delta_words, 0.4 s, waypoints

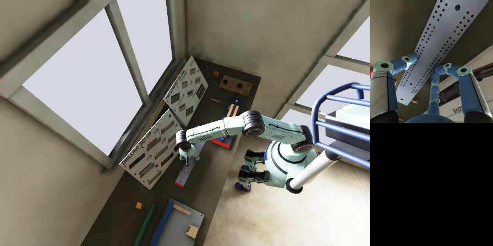R -4 1165 382, 13 99 -5, -88 14 45, 33, tips 0 -42 146, 6 15 139, -6 15 139. Base. Camera 1238, -3 88 47, 100 3 0

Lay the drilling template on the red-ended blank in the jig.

R right 62 up 27 away 53 ccw 1 tipright 1 close 15t500531490i489482489m510482490 B500500500
